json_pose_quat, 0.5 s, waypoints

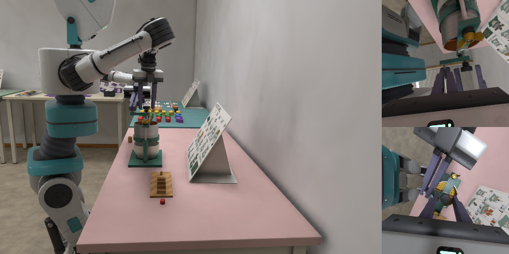R 359 -41 257, 1 16 -99, 100 -5 0, 46. L 298 -25 252, -41 -83 -39, 90 -44 0, 7. Base. Camera -62 -1310 474, 45 87 -23, 89 -45 4
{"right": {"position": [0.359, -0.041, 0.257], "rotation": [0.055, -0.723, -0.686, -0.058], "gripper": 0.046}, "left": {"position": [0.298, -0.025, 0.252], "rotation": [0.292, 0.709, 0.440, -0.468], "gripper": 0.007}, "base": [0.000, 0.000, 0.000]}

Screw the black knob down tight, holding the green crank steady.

{"right": {"position": [0.367, -0.042, 0.256], "rotation": [0.001, -0.725, -0.688, -0.003]}, "left": {"position": [0.299, -0.025, 0.251], "rotation": [0.291, 0.708, 0.441, -0.468], "gripper": 0.000}}
